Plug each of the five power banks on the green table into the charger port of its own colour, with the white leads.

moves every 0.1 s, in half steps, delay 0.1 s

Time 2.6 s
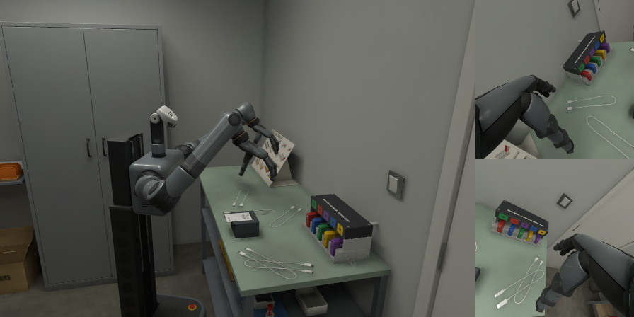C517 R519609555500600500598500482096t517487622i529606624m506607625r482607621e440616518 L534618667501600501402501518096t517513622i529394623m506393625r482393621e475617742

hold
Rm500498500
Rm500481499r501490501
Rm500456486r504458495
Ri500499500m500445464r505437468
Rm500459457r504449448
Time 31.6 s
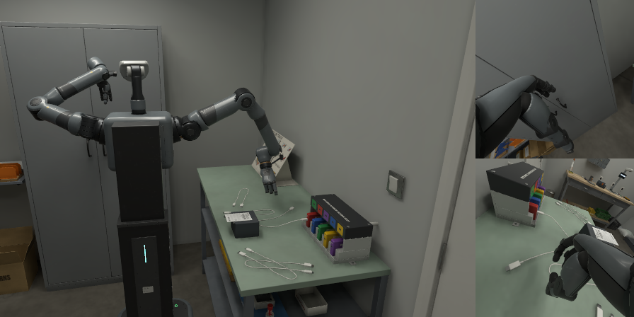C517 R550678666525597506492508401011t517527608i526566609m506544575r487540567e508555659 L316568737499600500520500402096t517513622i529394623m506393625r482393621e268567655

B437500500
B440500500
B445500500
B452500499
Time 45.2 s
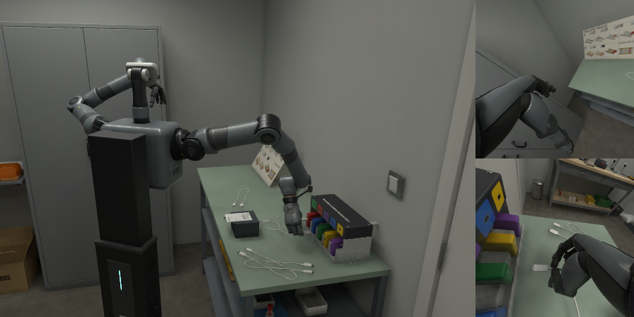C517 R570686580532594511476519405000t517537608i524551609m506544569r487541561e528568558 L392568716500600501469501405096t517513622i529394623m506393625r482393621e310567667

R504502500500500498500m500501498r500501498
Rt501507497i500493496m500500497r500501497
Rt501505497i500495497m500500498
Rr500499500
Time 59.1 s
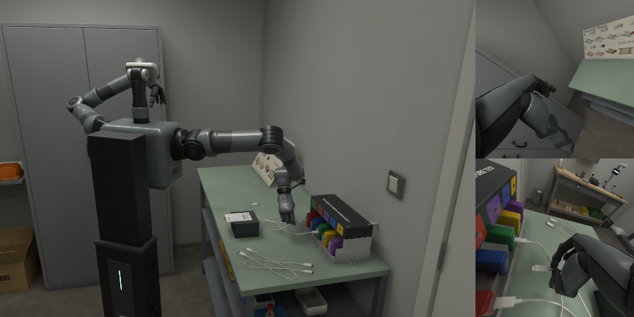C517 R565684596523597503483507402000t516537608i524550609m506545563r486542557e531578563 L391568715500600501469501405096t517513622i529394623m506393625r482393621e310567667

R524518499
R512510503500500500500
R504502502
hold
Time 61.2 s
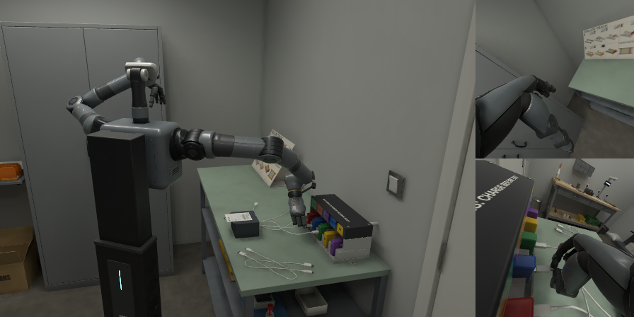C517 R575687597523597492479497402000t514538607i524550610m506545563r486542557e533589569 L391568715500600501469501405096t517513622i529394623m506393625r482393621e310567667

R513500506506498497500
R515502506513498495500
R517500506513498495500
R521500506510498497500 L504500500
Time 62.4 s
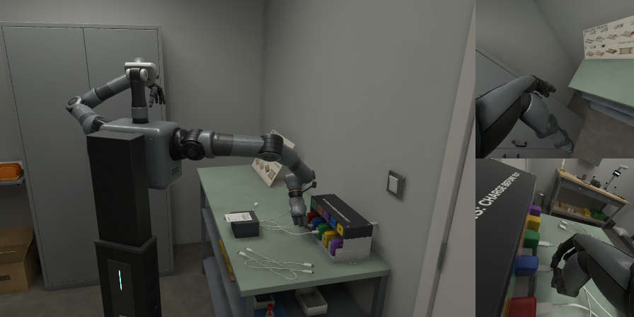C517 R576687598526597500480505402000t513539607i524550610m506545563r486542557e533587567 L391568715500600501469501405096t517513622i529394623m506393625r482393621e310567667

R502500498
hold
hold
L502500500
hold
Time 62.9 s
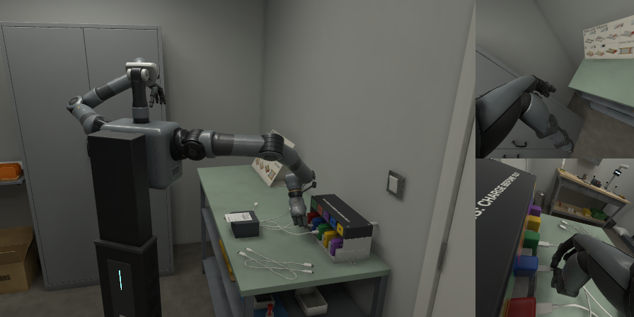C517 R576687598526597500480506402000t513539607i524550610m506545563r486542557e533586566 L391568716500600501469501405096t517513622i529394623m506393625r482393621e310567667

Ri499485488
Rt505509495i499491492m500499503r500500502
Rt504497500i500505497m500500506r500498506
Rt503489501i501514499m500498508r500499506
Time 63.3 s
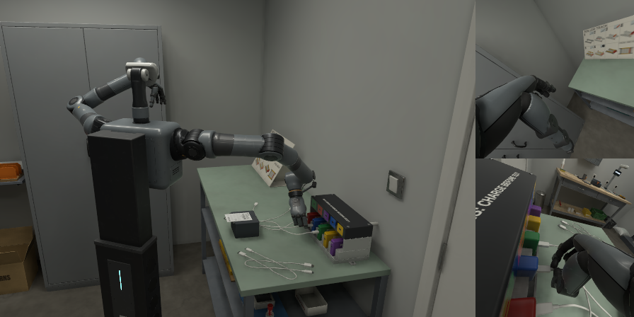C517 R576687598526597500480506402000t513539607i524551610m506544565r487542558e533586566 L391568716500600501469501405096t517513622i529394623m506393625r482393621e310567667

Rt503487502i501515500m500499508r500499506
Rt502489501m500500506r500499505
R498498500t501496500
Ri500501500
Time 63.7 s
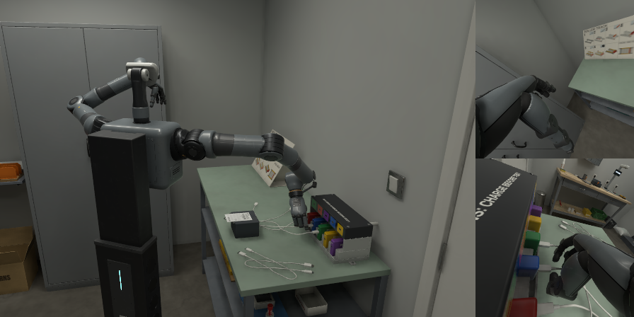C517 R577687598526597500480506402012t517526608i526566609m506544575r487540566e533586566 L392568716499600501469501405096t517513622i529394623m506393625r482393621e310567667

R498498500
R490488497
R481474494500502500500
R469462491500512500500
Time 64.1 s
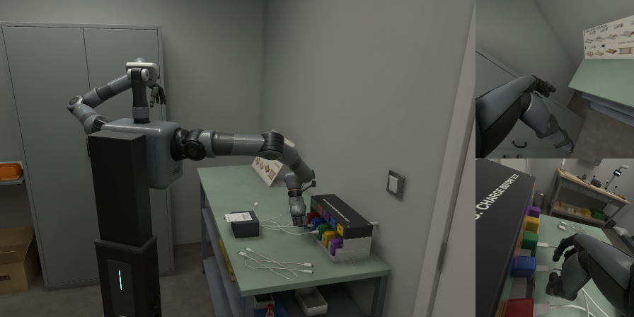C517 R575685597526597500480506402012t518527608i526566609m506544575r487540566e532583565 L392568716499600501469501405096t517513622i529394623m506393625r482393621e310567667

R461458488500526500500
R461474486500544500500
R463496486502560500500
R467510486502568498500
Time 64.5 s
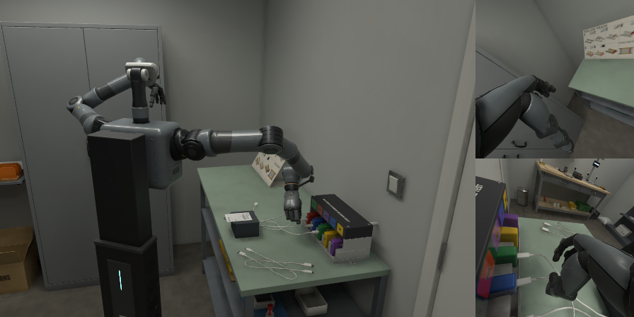C517 R566679594526596493451507413012t518527608i526566609m506544575r487540566e532579563 L391568716500600501469501405096t517513622i529394623m506393625r482393621e310567667

R471510485500568498500
R470508483500568500500
R468508482502568500500
R470508483502568498500
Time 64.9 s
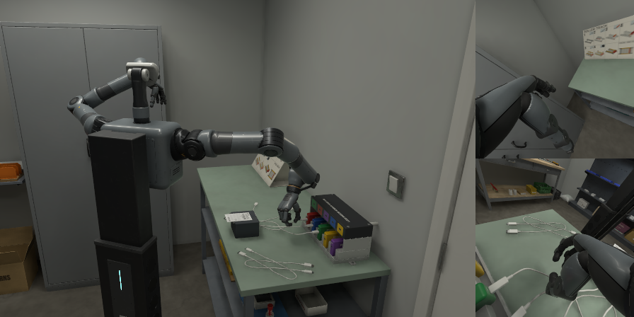C517 R560681590520596481415508448012t518527608i526566609m506544575r487540566e531580561 L392568716499600501469501405096t517513622i529394623m506393625r482393621e310567667

R470508485500568498500
R471508485500568498500
R472508483500568500500
R472508481500568500500
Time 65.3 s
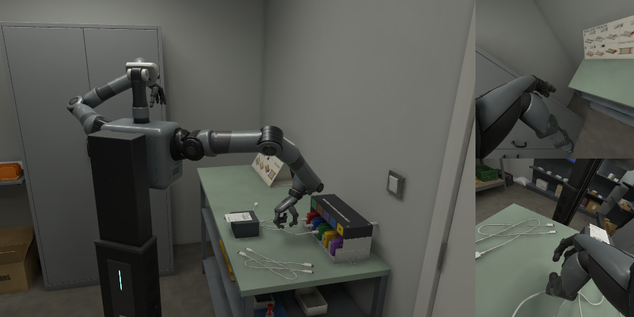C517 R553683586510596473400509497012t518527608i526566609m506544575r487540566e530577558 L392568716499600501469501405096t517513622i529394623m506393625r482393621e310567667

R470508483500568498500
R472508481500568498500
R472508481500568500500
R472508481500568500500
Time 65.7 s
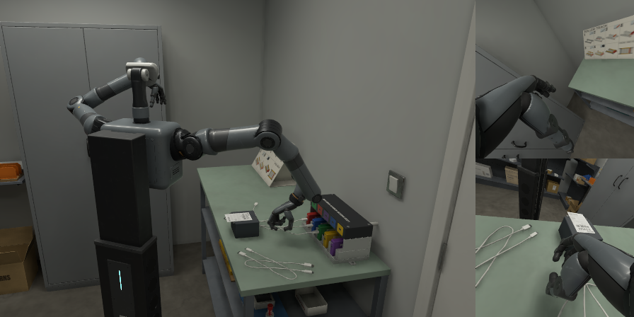C517 R546685582496595470412511547012t518527608i526566609m506544575r487540566e528570556 L392568716500600501469501405096t517513622i529394623m506393625r482393621e310567667

R472508481500568500500
R470508481500568500500
R470508481498568500500
R472508481498568500500
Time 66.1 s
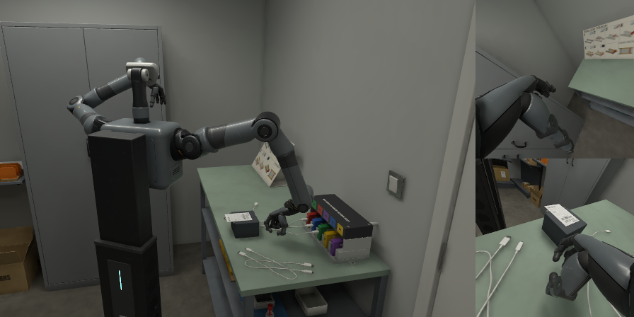C517 R540686578482595475447512584012t518527608i526566609m506544575r487540566e526562556 L392568716499600501469501405096t517513622i529394623m506393625r482393621e310567667

R472508479500568500500
R472508479500568500500
R472508479498570500500
R470508479498570500500
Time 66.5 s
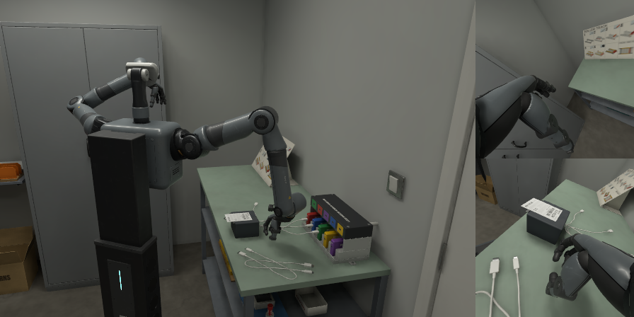C517 R533688573471595486495513599012t518527608i526566609m506544575r487540566e524557556 L392568716499600501469501405096t517513622i529394623m506393625r482393621e310567667

R470510477498568500500
R470508477498568500500
R470508477500568502500
R470508477500566502500
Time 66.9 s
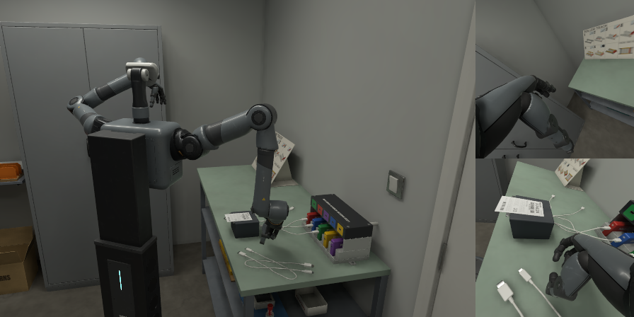C517 R526690569467594501544514589012t518527608i526566609m506544575r487540566e522555555 L392568716499600501469501405096t517513622i529394623m506393625r482393621e310567667

R472510479498562502500
R478512481498552502500
R481516486500542500500
R489522491500526500500
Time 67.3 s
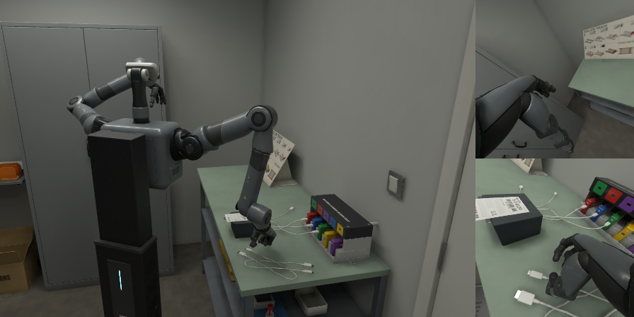C517 R521692565469594514575515565012t518527608i526566609m506544575r487540566e523557554 L392568716500600501469501405096t517513622i529394623m506393625r482393621e310567667

R494526495498512500500
R500516498500504500500
R500506500
hold
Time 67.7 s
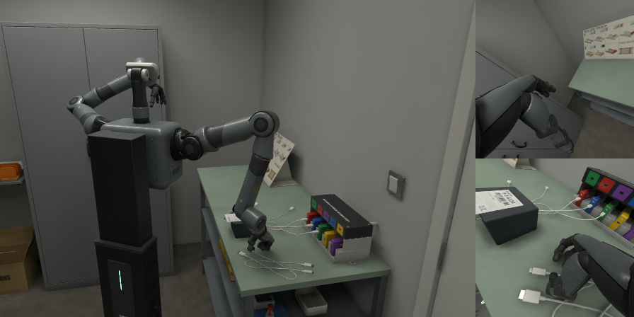C517 R520696565469594516578515560012t518527608i526566609m506544575r487540566e524561554 L392568716499600501469501405096t517513622i529394623m506393625r482393621e310567667

R500500500
hold
hold
R498508504
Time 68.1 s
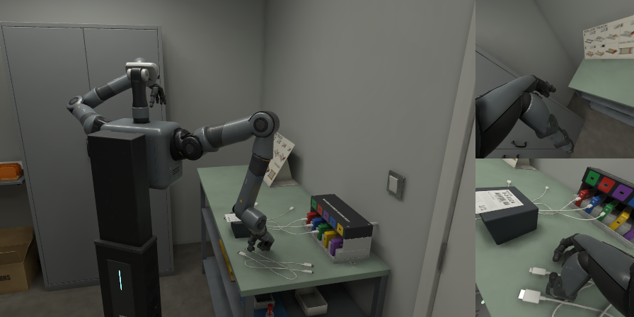C517 R520696565469594516578515560012t518527608i526566609m506544575r487540566e524561554 L392568716500600501469501405096t517513622i529394623m506393625r482393621e310567667

R493516505
R493520505
R498518502
R500512502
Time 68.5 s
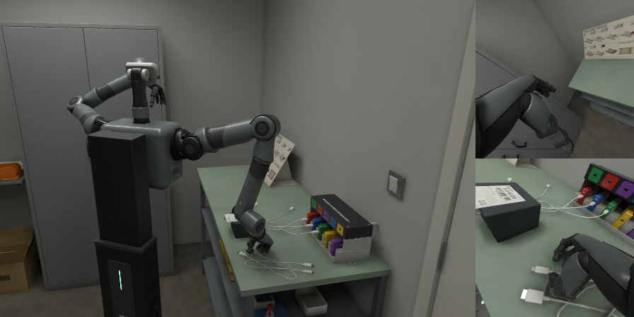C517 R519699566469594516578515560012t518527608i526566609m506544575r487540566e525564553 L392568716500600501469501405096t517513622i529394623m506393625r482393621e310567667

R500504500
Ri500500501
hold
Rt500503500i500498501
Rt500505500i500496501
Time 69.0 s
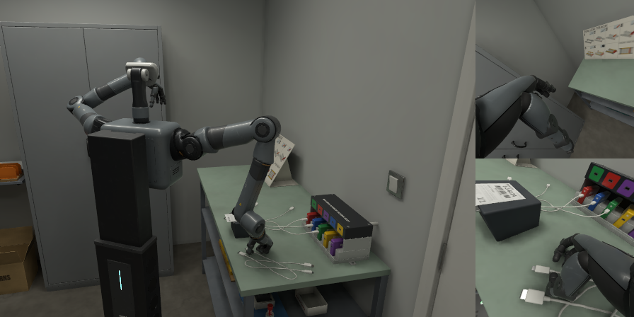C517 R519700566470594516578515560011t518527608i526565609m506544575r487540566e526566553 L392568716500600501469501405096t517513622i529394623m506393625r482393621e310567667

Ri500495500
Ri500495500
Ri500495500
Rt500501499i500495500
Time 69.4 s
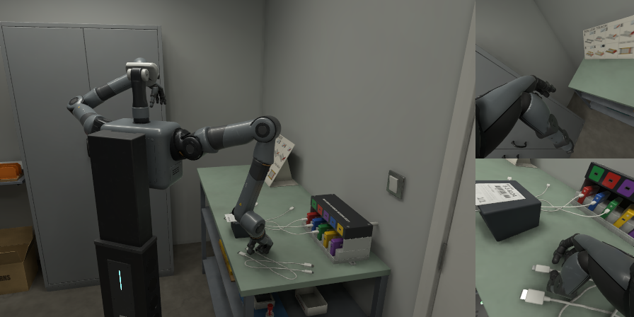C517 R519700566470594516578515560004t518532608i525559609m506544575r487540566e526566553 L392568716500600501469501405096t517513622i529394623m506393625r482393621e310567667

Rt500502499i500495500
R500500500t500503500i500495500
Rt500504500i500495500
Rt500504500i500496500
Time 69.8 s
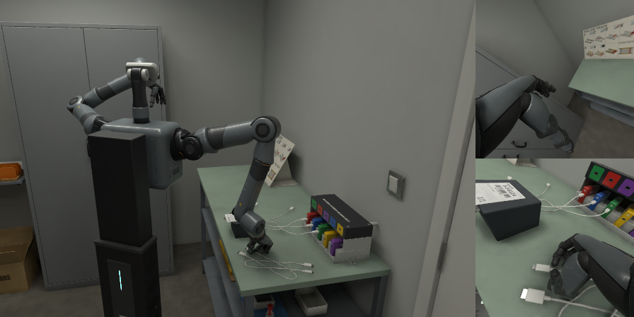C517 R519700566469594516578515560000t518534608i524553609m506544575r487540566e526566553 L392568716500600501469501405096t517513622i529394623m506393625r482393621e310567667

Rt500504500
Rt500501499i500498499
Rt501507496i500493495m500500498r500501498
Rt502512493i499488491m500500497r500500497
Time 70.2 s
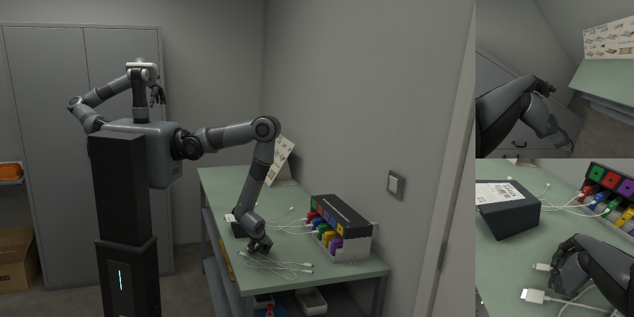C517 R519700566469594516578515560000t517536608i524551609m506544574r487540566e526566553 L392568716500600501469501405096t517513622i529394623m506393625r482393621e310567667

Rt502515492i499486490m500500497
R500492500m500500497r500500497
R500480500t503513494i499488492m500500497r500500497
R500466500t503510496i499490494m500500497r500500497
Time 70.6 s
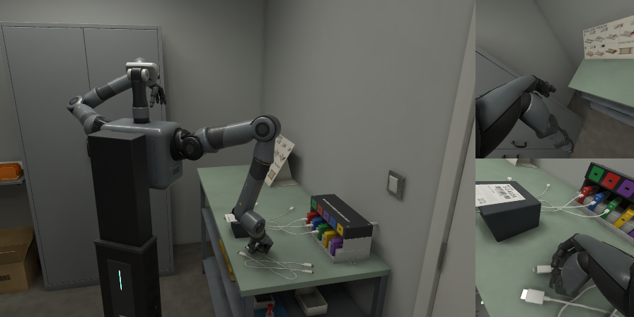C517 R519699566469594516578515560000t516537607i524551608m506544571r487540563e526565553 L392568716499600501469501405096t517513622i529394623m506393625r482393621e310567667

R498458500t502507497i499493496m500500497r500500497
R498454500t502504498i500495497r500501498
R500458500t502503499i500496498m500500499r500501500
R500476500m500500502r500500502
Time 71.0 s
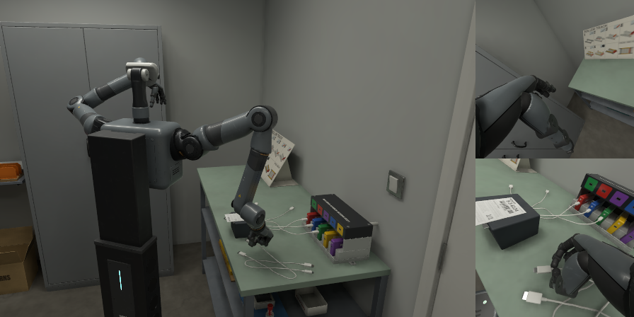C517 R519689566470594515578515560000t516537607i524551609m506544568r487541559e522554555 L392568716499600501469501405096t517513622i529394623m506393625r482393621e310567667

hold
R500500498m500500502r500500502
hold
Rm500500501r500500501
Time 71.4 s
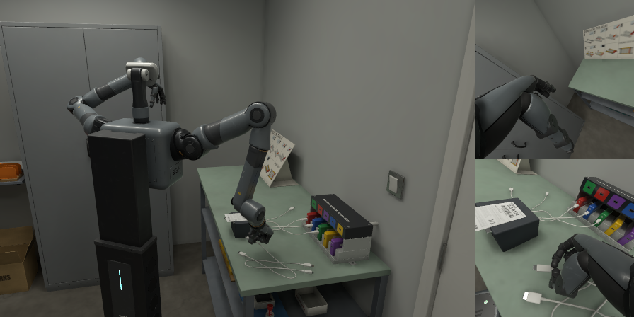C517 R519688565469594516578515560000t516537608i524551609m506544570r487541562e521553555 L392568716499600501469501405096t517513622i529394623m506393625r482393621e310567667

hold
hold
hold
hold
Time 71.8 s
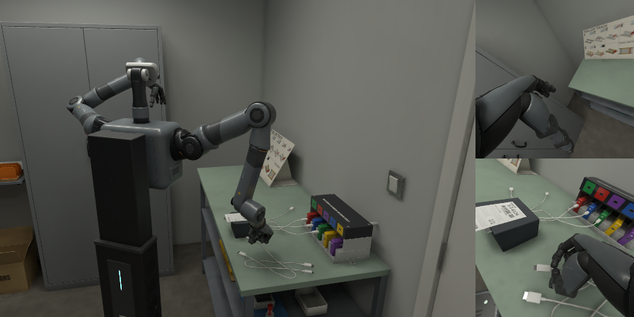C517 R519688565469594516578515560000t516537608i524551609m506544570r487541562e521553555 L392568716500600501469501405096t517513622i529394623m506393625r482393621e310567667

hold
hold
hold
hold
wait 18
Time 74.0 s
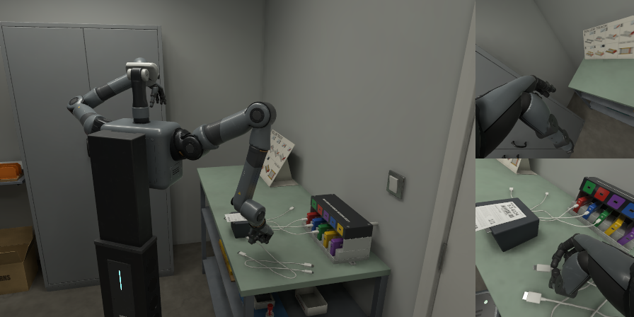C517 R519688565469594516578515560000t516537608i524551609m506544570r487541562e521553555 L392568716500600501469501405096t517513622i529394623m506393625r482393621e310567667

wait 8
R506498501498488500500
R514498502498474498500
R520498502498462498500
R522498504500454498500
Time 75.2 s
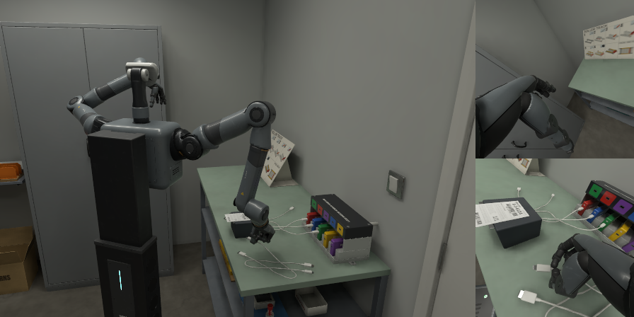C517 R522688566468594509567515573000t516537608i524551609m506544570r487541562e521553555 L392568716500600501469501405096t517513622i529394623m506393625r482393621e310567667

R524496503500448498500t502505498i500495497
R524496503500448498500
R524498503500446496500t502507497i500494496m500500499r500500499
R524498503500446496500
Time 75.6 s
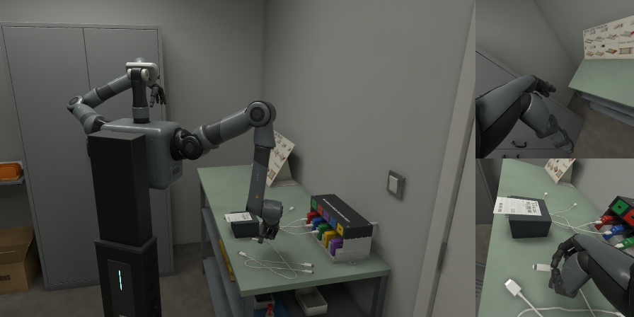C517 R527687566469595497534514593000t516537608i524551609m506544570r487541562e521553556 L392568716500600501469501405096t517513622i529394623m506393625r482393621e310567667

R524496505500446496500t502505498i500495497
R524496503502446498500
R524498503502446498500
R522498502502446498500
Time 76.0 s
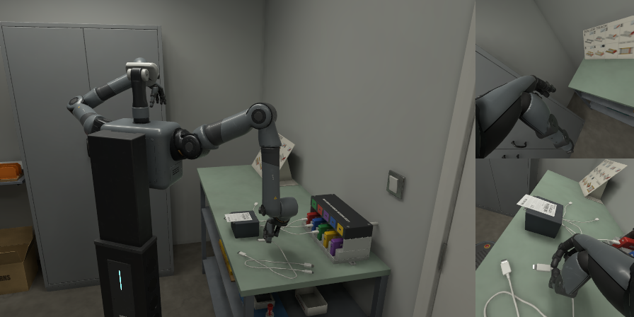C517 R533687566475596486495513599000t517537608i524551609m506544570r487541561e523555557 L392568716500600501469501405096t517513622i529394623m506393625r482393621e310567667

R522496502502446498500t501504498m500500501r500500501
R522496500502446496500
R522496502502446496500t502506497i500494496
R522498502502446498500
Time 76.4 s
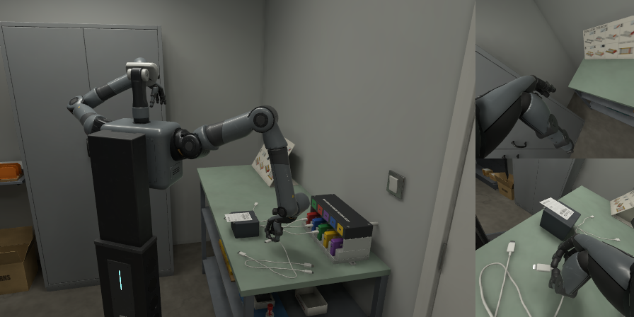C517 R538686567484597479456512589000t516537608i524551609m506544570r487541562e524558557 L392568716500600501469501405096t517513622i529394623m506393625r482393621e310567667

R522498500502448500500t502507497i500493496m500500499r500500499
R522496500502448500500
R522496500502446498500t502508496i500492495m500500498
R524496501502446498500
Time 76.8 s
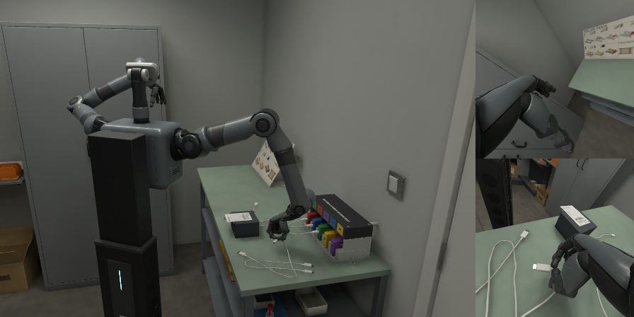C517 R543686567494597477425511565000t516537608i524551610m506544569r487541561e525561557 L392568716500600501469501405096t517513622i529394623m506393625r482393621e310567667

R522498500502446500500t502510495i499491493m500500498r500501499
R522498498502446500500t502507497i500493495
R522496498504446500500t502504498i500495497m500500501
R522496498504446500500r500500501
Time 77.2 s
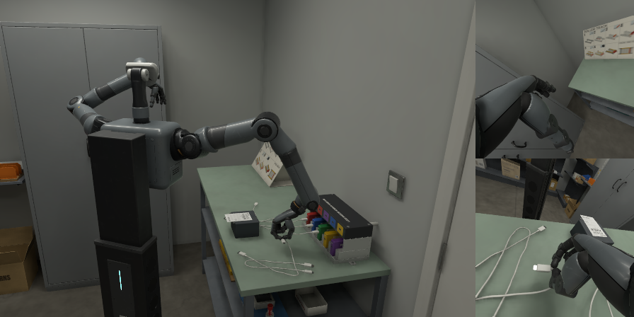C517 R548685567503598479405510530000t516537608i524550609m506544568r487542561e527565556 L392568716500600501469501405096t517513622i529394623m506393625r482393621e310567667

R524496499502446500500
R522498498502446500500
R522498498502446502500
R524496499502448502500t502506497i500494496m500500501
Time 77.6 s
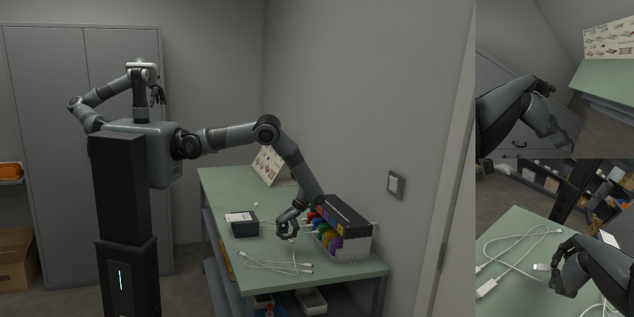C517 R554685566510598484401509490000t516536608i524550610m506544569r487541562e527568556 L392568716500600501469501405096t517513622i529394623m506393625r482393621e310567667

R522496498502448502500
R522496498502446502500t502508497i500493495m500500499
R524498499502446502500
R525496497502446502500t502509496i499492494r500500499
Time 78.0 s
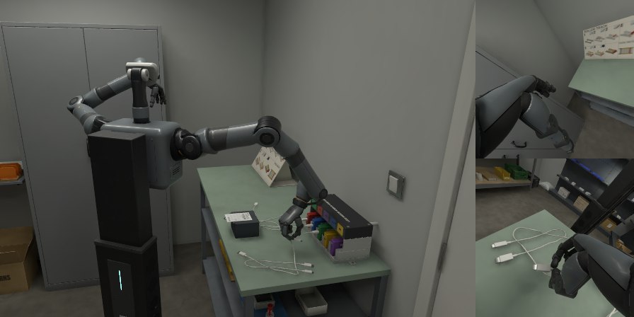C517 R559684566514599490413507452000t516537608i524551609m506544569r487541562e528569556 L392568716499600501469501405096t517513622i529394623m506393625r482393621e310567667

R525496497500446502500
R524496499500446502500t502510495i499491493m500500499
R524498499500448502500
R525498497500448502500t503511495i499490493m500500499r500500499
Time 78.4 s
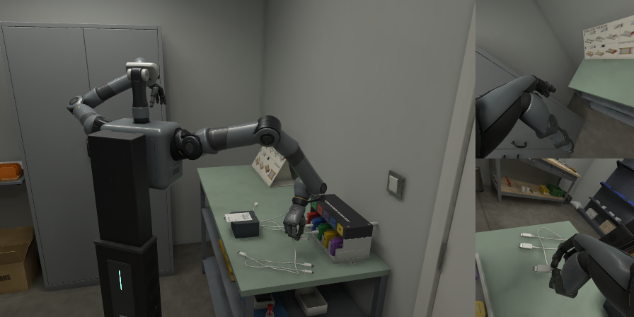C517 R565684566514599497439506421000t516537608i524550609m506544568r487541561e528568557 L392568716499600501469501405096t517513622i529394623m506393625r482393621e310567667

R525498497500450502500
R526500499500452502500t503512494i499489492m500500499r500500498
R530506499500460502500
R534512502500470502500
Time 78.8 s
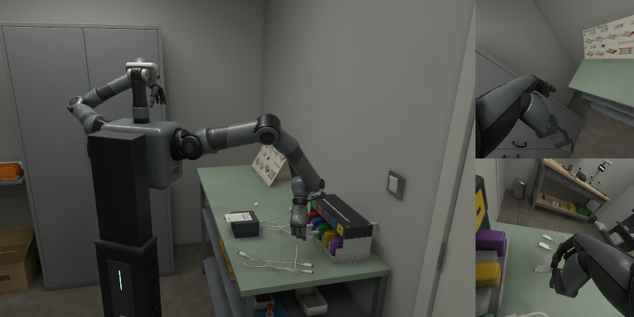C517 R570683566513599501467505406000t515538608i524550609m506544567r487541559e528567557 L392568716500600501469501405096t517513622i529394623m506393625r482393621e310567667

R532516504500482500500t503509496i499491494m500500499
R526516505t503505498i500494496m500501500r500500501
R514510504500498500500t503504498i500495497m500500502r500500502
hold
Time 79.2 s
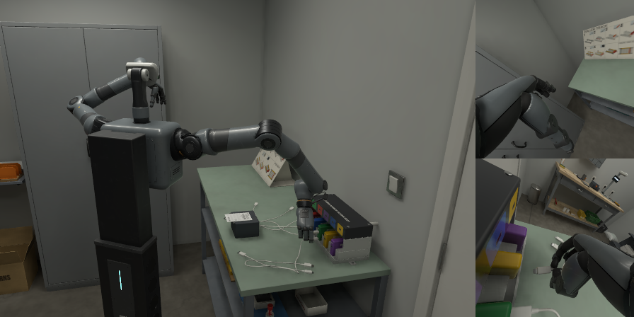C517 R576687567511599502478505403000t515537608i524551610m506544567r487541560e529573557 L392568716499600501469501405096t517513622i529394623m506393625r482393621e310567667

R502498500500500498500m500499503r500500503
hold
Rt502506497i499494496
hold
